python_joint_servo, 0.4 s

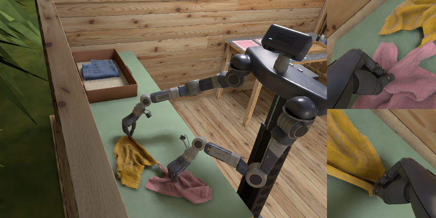R joints 54 55 -74 43 74 -42 -28, 607 -419 32, -2 5 -100, 99 12 -1, 0, tips 20 41 125, 23 54 127, 4 44 124, -13 47 122, -27 49 109. L joints -8 21 -41 80 -17 -74 59, 491 -22 44, 2 -3 -100, -99 -13 -1, 0, tips 34 -45 121, 22 -54 127, 5 -37 118, -13 -47 121, -28 -49 109. Torso joints 664. Base. Camera 991 843 1165, -35 -74 -58, -93 37 9
right.servo_j([0.943, 0.958, -1.284, 0.759, 1.287, -0.739, -0.481])
right.gripper.move(0.000)
right.move_thumb(0.020, 0.041, 0.125)
right.move_index(0.023, 0.054, 0.127)
right.move_middle(0.004, 0.044, 0.124)
right.move_ring(-0.013, 0.047, 0.122)
right.move_little(-0.027, 0.049, 0.109)
left.servo_j([-0.132, 0.373, -0.719, 1.394, -0.293, -1.283, 1.035])
left.gripper.move(0.000)
left.move_thumb(0.034, -0.045, 0.121)
left.move_index(0.022, -0.054, 0.127)
left.move_middle(0.005, -0.037, 0.118)
left.move_ring(-0.013, -0.047, 0.121)
left.move_little(-0.028, -0.049, 0.109)
torso.move(0.664)
base.move(0.000, 0.000, 0.000)

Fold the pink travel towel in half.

right.servo_j([0.946, 0.966, -1.278, 0.743, 1.283, -0.729, -0.494])
right.move_thumb(0.022, 0.086, 0.095)
right.move_index(0.018, 0.023, 0.111)
right.move_middle(0.006, 0.034, 0.117)
right.move_ring(-0.013, 0.048, 0.122)
right.move_little(-0.027, 0.050, 0.109)
left.servo_j([-0.098, 0.342, -0.711, 1.419, -0.309, -1.288, 1.009])
left.move_thumb(0.023, -0.082, 0.098)
left.move_index(0.017, -0.023, 0.110)
left.move_ring(-0.013, -0.048, 0.122)
